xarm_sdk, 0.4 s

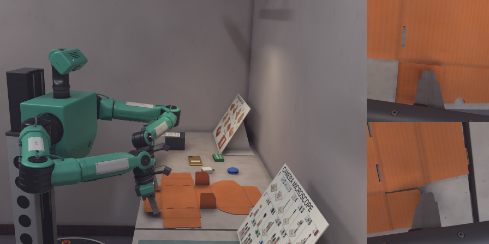R 567 -284 34, 29 7 -95, 27 -96 1, 0. L 494 -36 23, 32 -11 -94, 21 -96 18, 0. Base. Camera 968 -1653 757, -21 94 -26, 98 22 2
right.set_servo_cartesian([567.0, -283.6, 34.5, 179.5, -17.3, 15.9])
right.set_gripper_position(0)
left.set_servo_cartesian([494.0, -36.0, 23.0, 168.9, -16.8, 15.7])
left.set_gripper_position(0)
base.move(0.0, 0.0, 0.0)

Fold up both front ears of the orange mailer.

right.set_servo_cartesian([558.7, -254.3, 64.9, 179.8, -17.3, 15.9])
left.set_servo_cartesian([495.0, -36.7, 14.3, 169.1, -16.6, 15.7])
base.move(0.1, -0.1, 0.0)
